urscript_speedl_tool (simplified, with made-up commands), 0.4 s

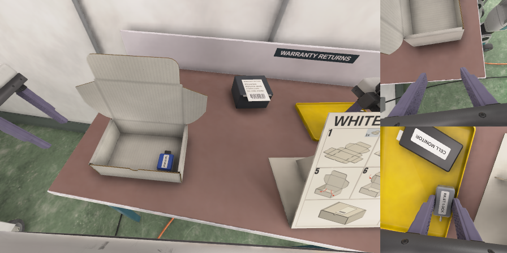R 508 463 330, 0 100 0, 9 0 -100, 37. L -368 375 263, 34 94 -3, -10 0 -99, 70. Head 3 53. Camera 494, 0 80 60, 100 0 0

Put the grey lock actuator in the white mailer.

right: speedl(in_tool([-0.041, -0.013, -0.160, 0.00, 0.00, -0.09]), a=5)
right: rq_move(201)
left: speedl(in_tool([0.000, 0.000, 0.000, 0.00, 0.00, 0.00]), a=5)
left: rq_move(115)
set_head([0.00, 0.00])
